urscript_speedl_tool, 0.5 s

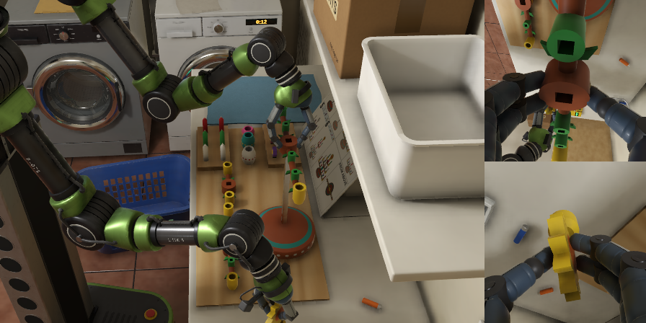R 72 1062 722, 11 99 11, -71 0 71, 11, tips 0 -15 145, 12 12 146, -12 15 147. L 111 883 1082, -6 90 -43, 100 8 2, 31, tips 0 24 145, 12 -24 146, -12 -24 146. Base. Camera 1233, 0 66 75, 100 0 0

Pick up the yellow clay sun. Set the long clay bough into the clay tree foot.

speedl(in_tool([0.000, 0.000, 0.000, 0.00, 0.00, 0.00]), a=5) # right
rq_move(255) # right
set_thumb([0.000, 0.000, 0.000]) # right
set_index([0.000, 0.000, 0.000]) # right
set_middle([0.000, 0.000, 0.000]) # right
speedl(in_tool([0.008, 0.005, 0.018, 0.00, 0.00, 0.00]), a=5) # left
rq_move(222) # left
set_thumb([0.000, 0.000, 0.000]) # left
set_index([0.000, 0.000, 0.000]) # left
set_middle([0.000, 0.000, 0.000]) # left
set_base([0.000, 0.000, 0.000])
